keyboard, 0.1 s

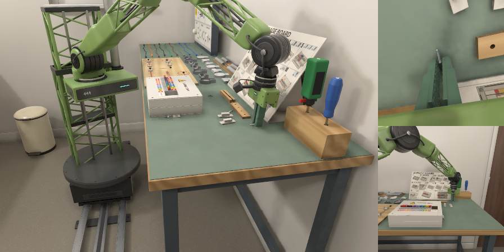R 219 381 760, -6 100 -1, -20 0 98, 8. Base. Camera 377, 0 45 90, 100 0 0

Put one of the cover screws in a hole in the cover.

> a2 r6 w1 x8
